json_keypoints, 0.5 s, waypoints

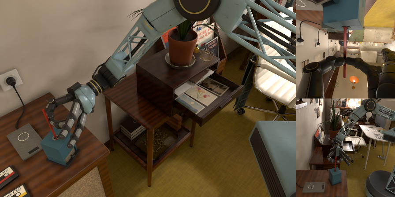R 292 846 966, -68 70 -21, -72 -69 1, 0, tips 0 -15 157, 30 110 168, 0 9 161, -30 110 168. Camera -229 511 1571, 72 0 -69, 1 -100 0
{"arm": {"points": [373.5, 761.9, 991.0, 299.2, 853.3, 966.0, 284.8, 839.4, 966.1], "thumb": [0.0, -14.7, 157.3], "index": [30.3, 109.6, 167.9], "middle": [0.0, 8.6, 161.0], "ring": [-30.3, 109.7, 168.2]}}

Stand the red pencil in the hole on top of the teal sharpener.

{"arm": {"points": [373.2, 762.2, 987.6, 299.1, 853.6, 962.4, 284.6, 839.8, 962.6], "thumb": [0.0, -12.1, 156.0], "index": [30.3, 106.3, 170.6], "middle": [0.0, 4.5, 159.0], "ring": [-30.3, 105.7, 170.6]}}
